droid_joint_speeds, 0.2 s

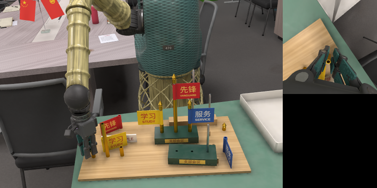R joints 127 12 4 81 -14 -47 48, 873 -313 52, 0 0 -100, -71 -71 0, 14. Torso joints 558. Base. Camera 1744 -5 765, -87 -9 -48, -6 99 -8

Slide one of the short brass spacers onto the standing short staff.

[0.05, 0.00, 0.00, 0.02, 0.01, -0.03, 0.00, 1.00, 0.000, 0.000, 0.000, 0.00]
